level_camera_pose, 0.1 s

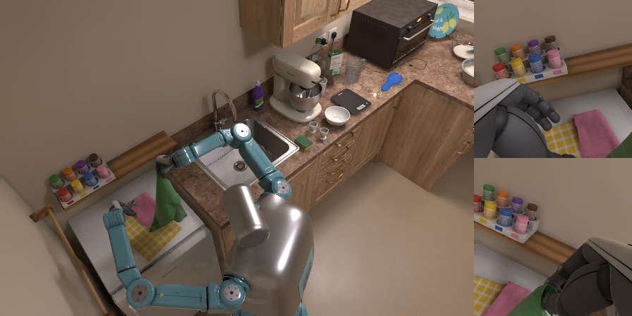R -419 1176 947, -36 92 -16, -62 -11 78, 0, tips 14 39 125, 20 48 125, 5 47 125. L -543 1220 794, 25 88 39, 82 2 -57, 46, tips 15 -16 124, 21 -77 125, 4 -77 125. Base. Camera 2399, -5 75 66, 100 6 0
R395794487464592484438489578000t500500500i500500500m500500500 L364805449525588539582502443046t500500500i500500500m500500500 B500500500

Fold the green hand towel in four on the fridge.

R395788486468594490439488578000t503522491i499486493m500493496 L362807445533584543579501439046m500499500
